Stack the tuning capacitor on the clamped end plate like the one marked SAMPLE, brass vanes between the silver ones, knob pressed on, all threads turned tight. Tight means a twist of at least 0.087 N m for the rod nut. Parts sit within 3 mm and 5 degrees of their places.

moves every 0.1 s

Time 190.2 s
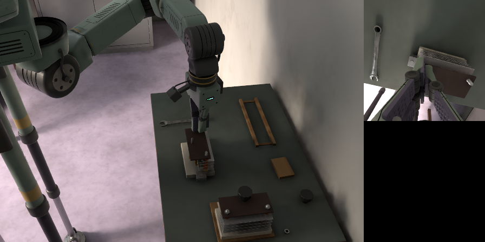C543 R511666421501600500527500404000e476618504

R498502501501565501500e501503500
R499502502501564501500
R499502502501563500500
R500502502500564500500
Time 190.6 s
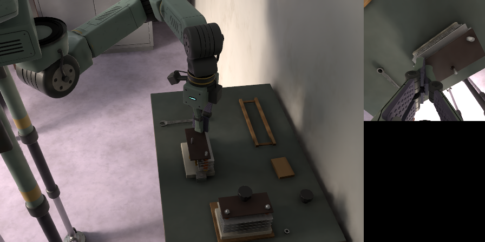C543 R510666421501600500442500419000e477621504

R500502502500560500500
R501502502500539500500
R501502502501516500500
hold
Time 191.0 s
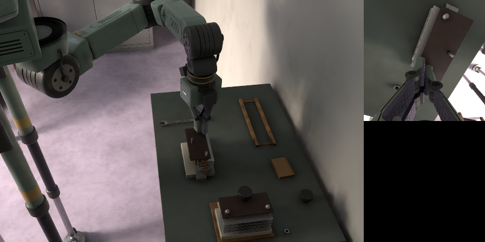C543 R510666422500600500412500453000e478626504

hold
R501499501500500500510
R501497501
R501497501
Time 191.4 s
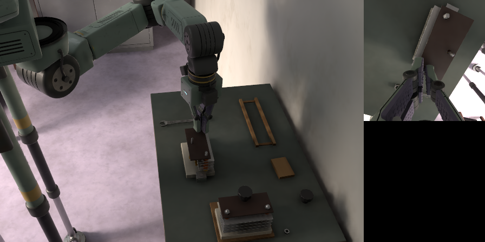C543 R510665422500600499412499453006e478626504

R500498500501496499500
R500500500501478500500
R501501500500459500500
R501501500500447500500
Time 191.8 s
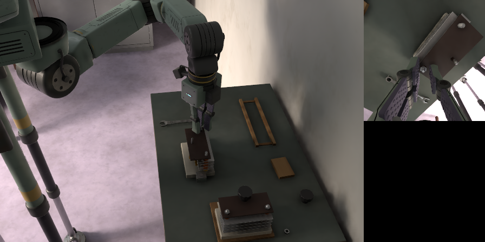C543 R510666422500600500435500424016e478623504

R501500499500444500500
R501500499500443500500
R501501500500445500500
R500501501500445500500
